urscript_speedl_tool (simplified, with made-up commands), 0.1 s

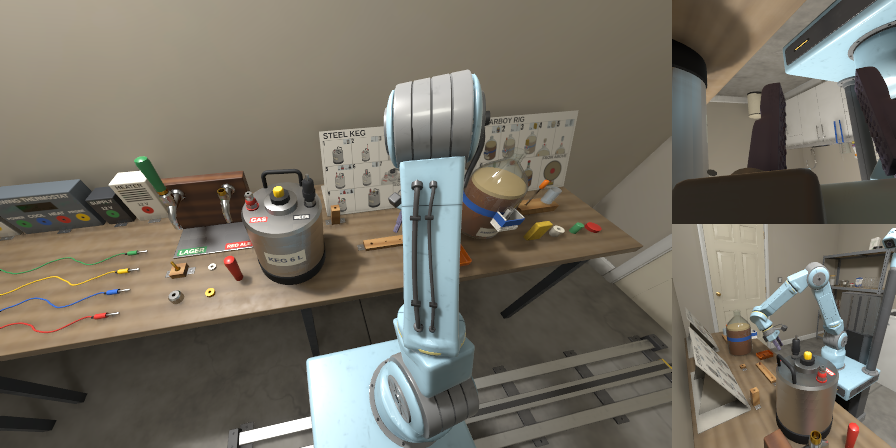R 173 479 429, -29 85 -43, 83 0 -56, 41. Camera 633, 0 73 68, 100 0 0

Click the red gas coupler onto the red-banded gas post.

speedl(in_tool([0.064, 0.100, 0.112, -0.70, -0.46, -0.88]), a=5)
rq_move(109)
